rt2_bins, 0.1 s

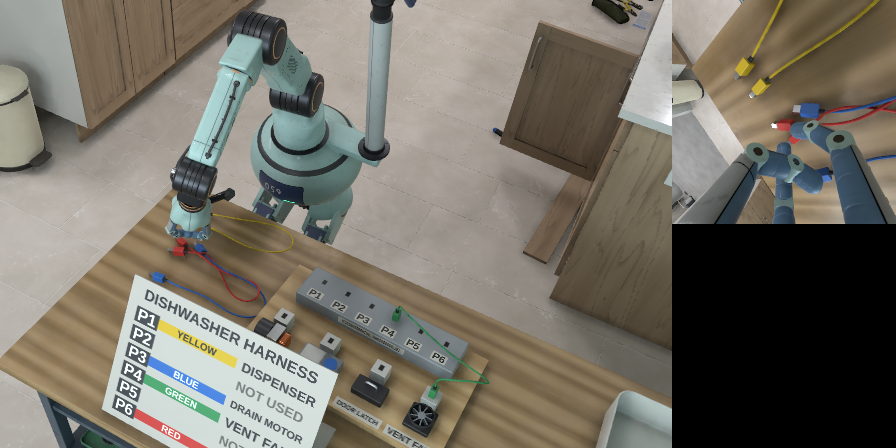R 457 -1 70, -21 -27 -94, 84 44 -31, 26, tips 0 28 102, 15 9 146, -15 8 147. Base. Camera 1374 736 1333, -64 -26 -72, -46 88 9

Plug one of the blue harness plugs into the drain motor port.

0 128 125 128 136 124 99 209 128 128 128 128 128 128 128 128 128 128 128 128
